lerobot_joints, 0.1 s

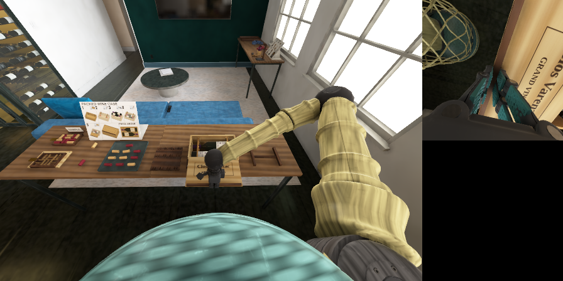R joints 95 39 57 135 70 67 19, 466 -90 128, 2 0 -100, 99 -17 2, 12. Torso joints 815. Base. Head -10 47. Camera 129 -15 844, 67 -12 -73, -18 -98 0
{"j1.pos": 95.0, "j2.pos": 39.0, "j3.pos": 57.4, "j4.pos": 134.8, "j5.pos": 70.1, "j6.pos": 67.1, "j7.pos": 18.6, "grip.pos": 11, "t1.pos": 815.5, "forward.pos": 0.0, "left.pos": 0.0, "turn_left.pos": 0.0, "pan.pos": -10.1, "tilt.pos": 47.0}

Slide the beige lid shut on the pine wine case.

{"j1.pos": 95.3, "j2.pos": 39.1, "j3.pos": 57.4, "j4.pos": 134.3, "j5.pos": 70.4, "j6.pos": 66.9, "j7.pos": 17.9, "grip.pos": 0, "t1.pos": 815.4, "forward.pos": 0.0, "left.pos": 0.0, "turn_left.pos": 0.0, "pan.pos": -10.2, "tilt.pos": 47.1}
